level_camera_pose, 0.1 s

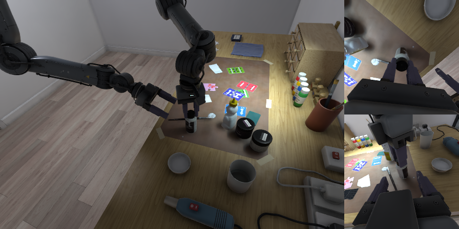R -53 475 519, 85 42 -33, -36 0 -93, 80. L 30 481 487, 0 100 0, -100 0 -9, 30. Base. Camera 581, -6 70 71, 100 9 0
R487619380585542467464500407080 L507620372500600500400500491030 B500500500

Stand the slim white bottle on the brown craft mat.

R487619380584542467464500407080 L507621372500600500400500491055
